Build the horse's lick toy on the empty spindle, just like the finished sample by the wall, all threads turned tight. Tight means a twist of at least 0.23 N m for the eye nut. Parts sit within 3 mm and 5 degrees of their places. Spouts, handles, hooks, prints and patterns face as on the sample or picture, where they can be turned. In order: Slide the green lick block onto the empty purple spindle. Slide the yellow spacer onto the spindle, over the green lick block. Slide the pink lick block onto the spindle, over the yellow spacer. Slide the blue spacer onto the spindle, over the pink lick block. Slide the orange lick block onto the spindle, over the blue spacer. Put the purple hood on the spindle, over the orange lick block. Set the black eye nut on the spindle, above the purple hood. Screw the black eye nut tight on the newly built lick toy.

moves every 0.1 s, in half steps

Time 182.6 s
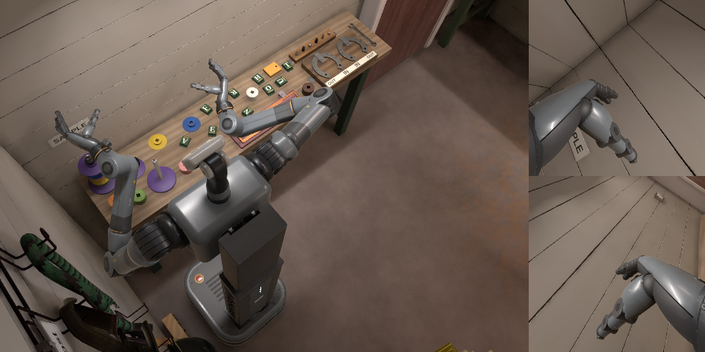C564 R456832521416483552553493584096t517487622i529606624m506607625r482607621e563819482 L358811462485493599599505516096t517513622i529394624m506393625r482393621e388881358

hold
E509498
E531494
E563488
E596481
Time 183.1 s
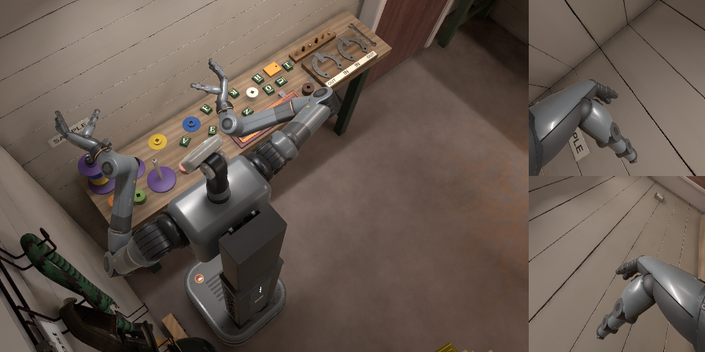C564 R456832521416483552553493584096t517487622i529606624m506607625r482607621e563819482 L358811462485493599599505516096t517513622i529394624m506393625r482393621e388881358

E623476
E640472
E643472
E633474
E611478
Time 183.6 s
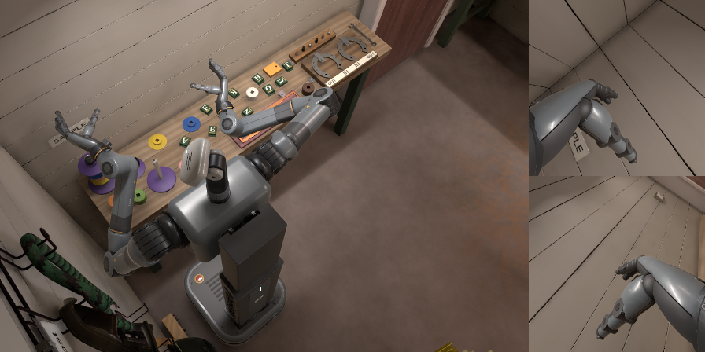C564 R456832521416483552553493584096t517487622i529606624m506607625r482607621e563819482 L358811462485493599599505516096t517513622i529394624m506393625r482393621e388881358

E579484
hold
hold
hold
hold
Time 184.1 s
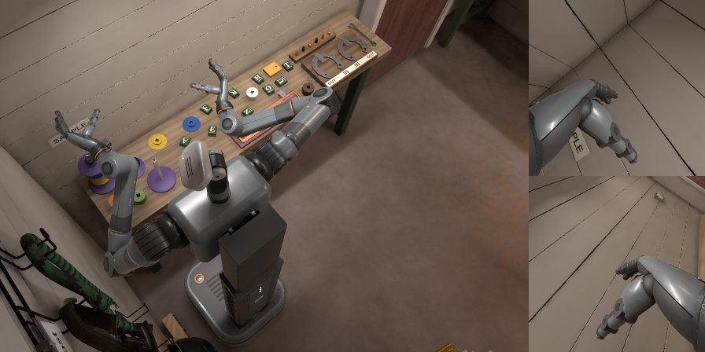C564 R456832521416483552553493584096t517487622i529606624m506607625r482607621e563819482 L358811462485493599599505516096t517513622i529394624m506393625r482393621e388881358

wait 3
E498500
E486500
E466499
E441498
E416497
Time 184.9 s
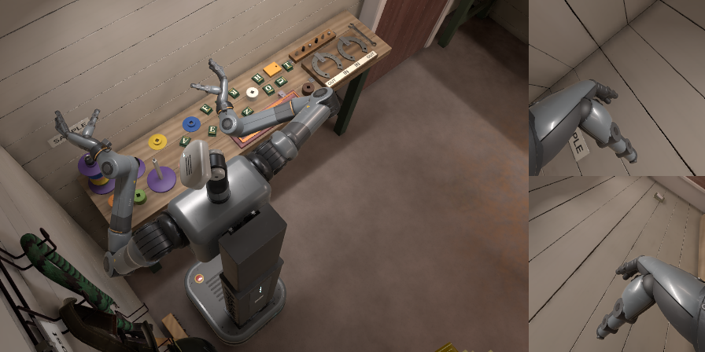C564 R456832521416483552553493584096t517487622i529606624m506607625r482607621e563819482 L358811462485493599599505516096t517513622i529394624m506393625r482393621e388881358

E392496
E371495
E353494
E338493
E327493
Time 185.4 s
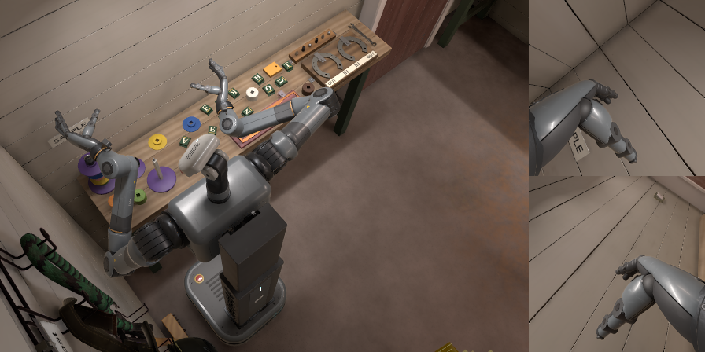C564 R456832521416483552553493584096t517487622i529606624m506607625r482607621e563819482 L358811462485493599599505516096t517513622i529394624m506393625r482393621e388881358

E320493
E318493
E322493
E328493
E339494
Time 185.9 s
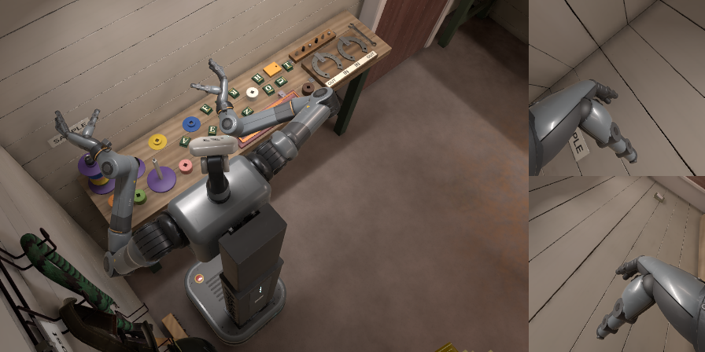C564 R456832521416483552553493584096t517487622i529606624m506607625r482607621e563819482 L358811462485493599599505516096t517513622i529394624m506393625r482393621e388881358

E354494
E373495
E395496
E418497
E445498
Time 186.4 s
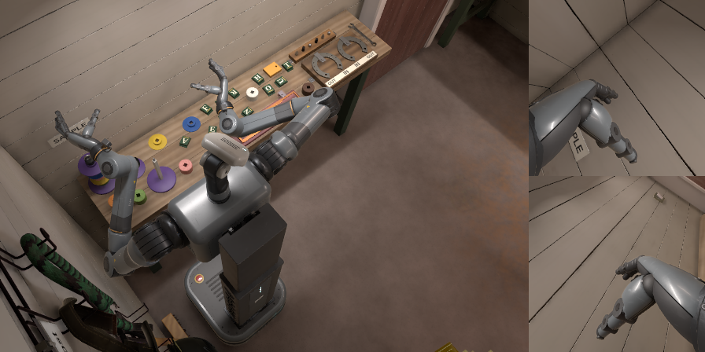C564 R456832521416483552553493584096t517487622i529606624m506607625r482607621e563819482 L358811462485493599599505516096t517513622i529394624m506393625r482393621e388881358

hold
hold
hold
hold
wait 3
E504501
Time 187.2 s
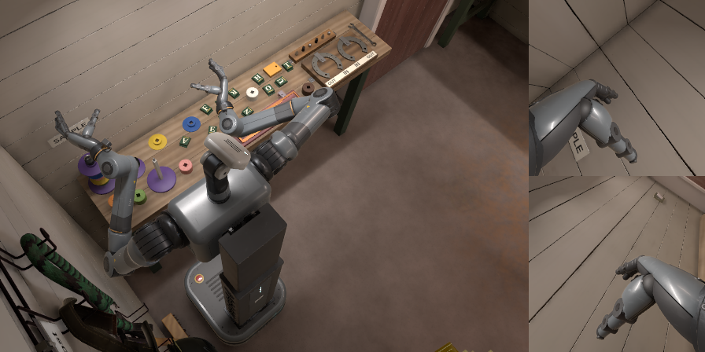C564 R456832521416483552553493584096t517487622i529606624m506607625r482607621e563819482 L358811462485493599599505516096t517513622i529394624m506393625r482393621e388881358

E520504
E546509
E578515
E609521
E634526
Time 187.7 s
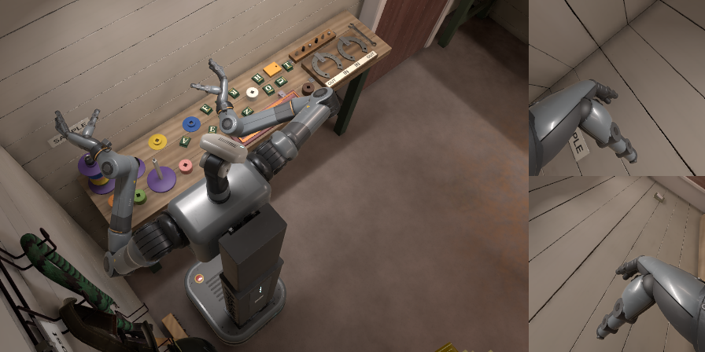C564 R456832521416483552553493584096t517487622i529606624m506607625r482607621e563819482 L358811462485493599599505516096t517513622i529394624m506393625r482393621e388881358

E651529
E659531
E656530
E645528
E624524
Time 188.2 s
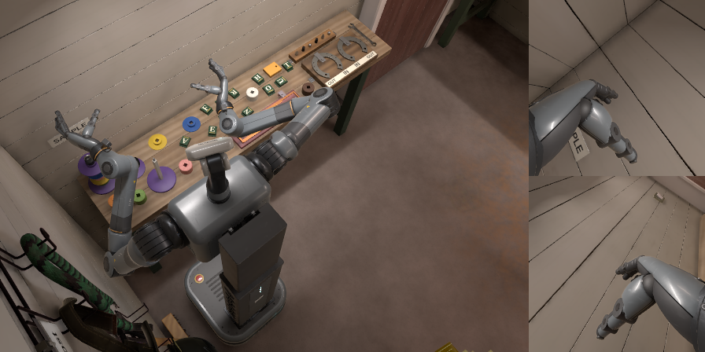C564 R456832521416483552553493584096t517487622i529606624m506607625r482607621e563819482 L358811462485493599599505516096t517513622i529394624m506393625r482393621e388881358

E597518
E563512
hold
hold
hold
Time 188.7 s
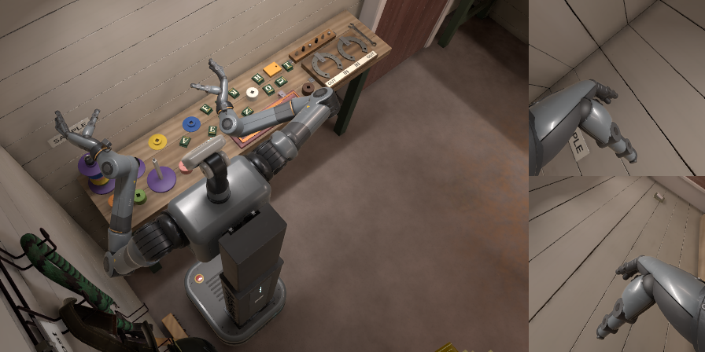C564 R456832521416483552553493584096t517487622i529606624m506607625r482607621e563819482 L358811462485493599599505516096t517513622i529394624m506393625r482393621e388881358

hold
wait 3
R500496500 L500496500
R500484500e500484500 L500484500e500484500
R500470500e500470500 L500470500e501468498
R501456498e500458500 L501456498e500458500
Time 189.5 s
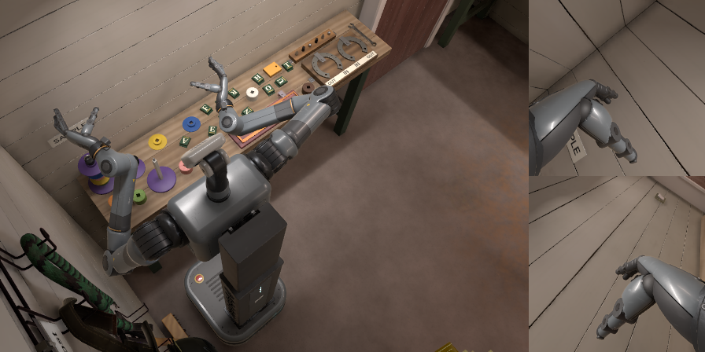C564 R455829521416483552553493584096t517487622i529606624m506607625r482607621e563816482 L358808462485493599599505516096t517513622i529394624m506393625r482393621e388877358

R501448498e501450498 L501448498e497456507
R500448500e500450500 L500448500e497456507
R500456500e500456500 L500456500e499458502
R500460500e500460500 L500462500e500460497
R500462500e500462500 L500462500e501460498
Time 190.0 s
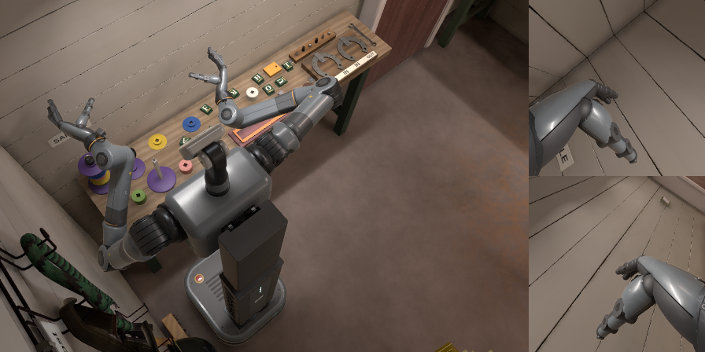C564 R456816521416483552553493584096t517487622i529606624m506607625r482607621e563803481 L358795462485493599599504516096t517513622i529394624m506393625r482393621e387866359

R500460500e500460500 L498458499e500460500
R500458500e500458500 L498458499e500458500
R500458500e500460500 L500460500e500460500
R500460500e500462500 L500462500e501460498
R500468500e499466502 L500466500e504462495
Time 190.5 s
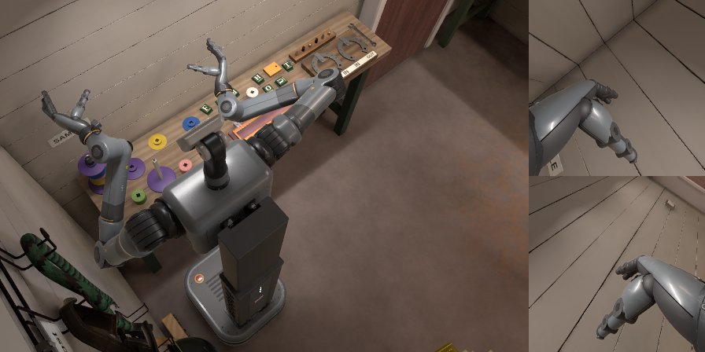C564 R456806521416483552553493584096t517487622i529606624m506607625r482607621e563792481 L358785462485493599599505516096t517513622i529394624m506393625r482393621e387855359

R500478500e499474502 L500478500e506468489
hold
hold
hold
L500496500
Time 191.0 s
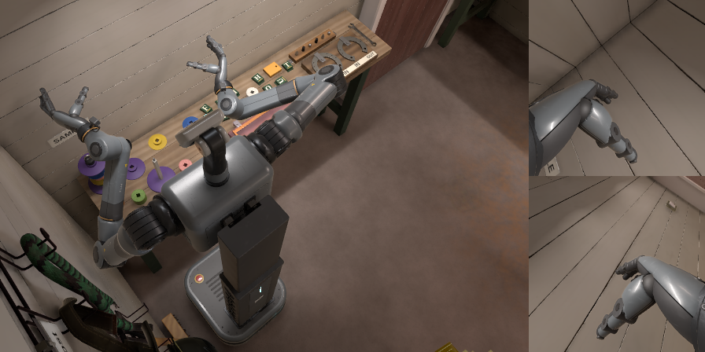C564 R456802521416483552553493584096t517487622i529606624m506607625r482607621e563789482 L358781462485493599599504516096t517513622i529394624m506393625r482393621e388851357

hold
L500502500498500499500
L502534510488498496500
L511600524468494489500
L528678535441492481500
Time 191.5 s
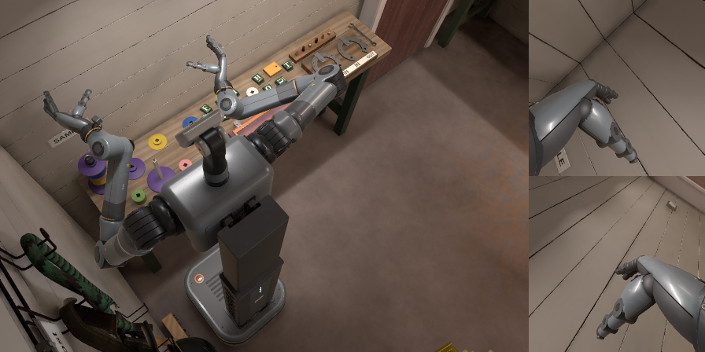C564 R456802521416483552553493584096t517487622i529606624m506607625r482607621e563789482 L358787463483500599599503517096t517513622i529394623m506393625r482393621e390852357

R500500500 L556732530421494477500
L586748511408500477500
L607728486408506480500
L605678469423508484500
L576612469448508491500
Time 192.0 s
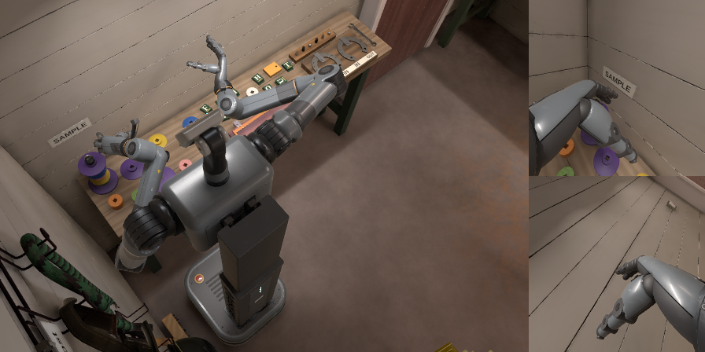C564 R456802521416483552553493584096t517487622i529606624m506607625r482607621e563790482 L378849465488569571598498518096t517513622i529394623m506393625r482393621e404859356

L537550483474506494500
L508512496
hold
hold
hold
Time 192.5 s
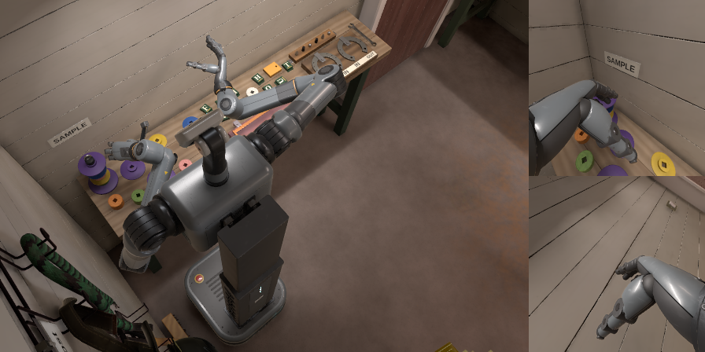C564 R455802521416483552553493584096t517487622i529606624m506607625r482607621e563789482 L385860461492581558599498516096t517513622i529394623m506393625r482393621e406859356

hold
hold
hold
hold
B500500498
B500500488
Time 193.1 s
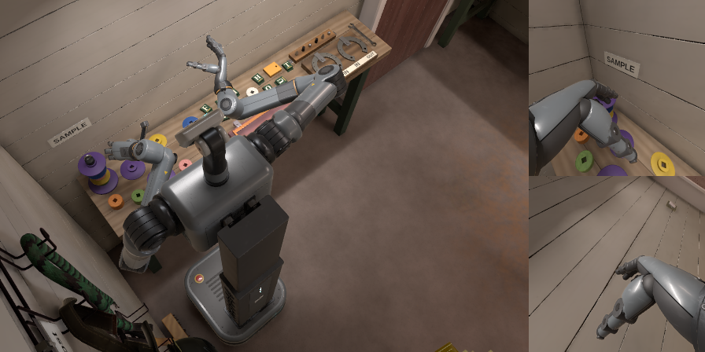C564 R456802521416483552553493584096t517487622i529606624m506607625r482607621e563789482 L385859461492581559599498516096t517513622i529394623m506393625r482393621e406859357

L501498498 B500500471
R504500501 L503498500 B500500453
R507500500 B500500440
L505500503 B500500433
B500500432
